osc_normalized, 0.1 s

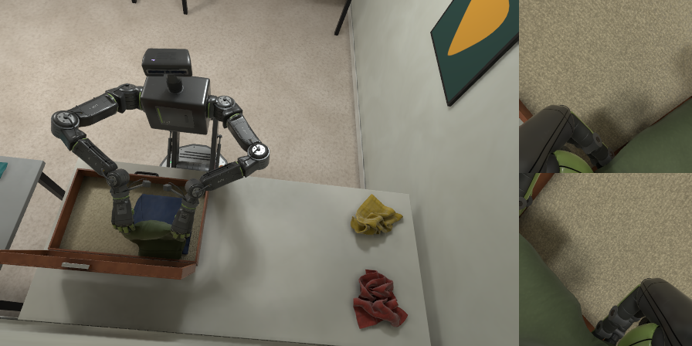R 615 -88 203, 24 2 -97, 94 26 24, 3, tips 17 34 125, 22 51 126, 4 53 124, -12 48 121, -28 49 109. L 617 93 203, 21 -20 -96, -96 13 -24, 3, tips 17 -33 125, 21 -51 126, 8 -50 126, -13 -47 122, -28 -49 109. Base. Camera 949 333 1516, -44 6 -90, -8 99 10

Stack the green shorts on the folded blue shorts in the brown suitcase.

[-0.026, -0.001, -0.004, 0.000, -0.006, 0.000, 1.00, 0.000, 0.000, 0.000, 0.000, 0.000, 0.000, 0.000, 0.000, 0.000, 0.000, 0.000, 0.000, 0.000, 0.000, 0.000, -0.026, -0.001, -0.005, 0.000, -0.005, 0.000, 1.00, 0.000, 0.000, 0.000, 0.000, 0.000, 0.000, 0.000, 0.000, 0.000, 0.000, 0.000, 0.000, 0.000, 0.000, 0.000, 0.000, 0.000, 0.000]
